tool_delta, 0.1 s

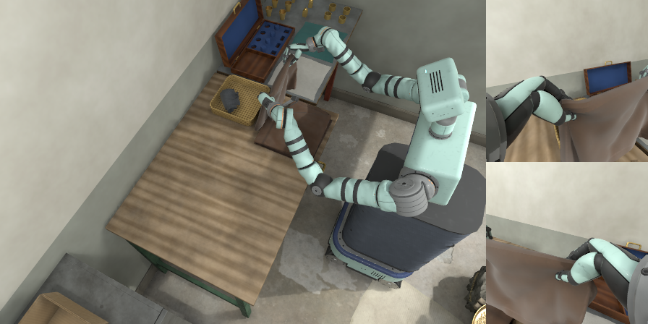R 133 1119 1144, -50 73 -47, -85 -31 42, 3, tips 13 27 105, 18 43 106, 3 41 105. L 42 1119 959, 11 67 73, 85 32 -42, 2, tips 8 -26 104, 18 -40 105, 3 -41 107. Base. Camera 2148, -4 86 50, 100 5 0

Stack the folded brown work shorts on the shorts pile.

R497489505497500497497t505538481i497478488m501488492 L496511503502500503498t509464482i496522487m502514492 B500500500
